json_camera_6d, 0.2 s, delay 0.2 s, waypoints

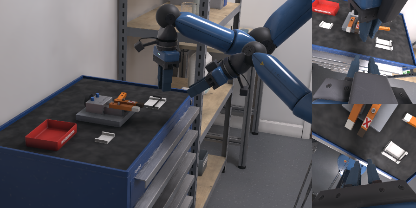R 27 -57 1645, -4 93 35, -40 -34 85, 21. L 117 -43 1623, -78 47 41, 28 -33 90, 26. Base. Camera 639, 4 -93 -35
{"right": {"position": [0.027, -0.057, 1.645], "rotation": [-0.915, 0.104, -0.389, -0.400, -0.342, 0.850], "gripper": 0.021}, "left": {"position": [0.117, -0.043, 1.623], "rotation": [-0.563, -0.816, -0.129, 0.278, -0.334, 0.901], "gripper": 0.026}, "base": [0.000, 0.000, 0.000]}

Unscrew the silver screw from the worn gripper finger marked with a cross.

{"right": {"position": [0.027, -0.057, 1.646], "rotation": [-0.912, 0.109, -0.396, -0.408, -0.338, 0.848], "gripper": 0.021}, "left": {"position": [0.117, -0.042, 1.623], "rotation": [-0.568, -0.814, -0.123, 0.280, -0.331, 0.901], "gripper": 0.026}, "base": [0.032, 0.018, -0.008]}
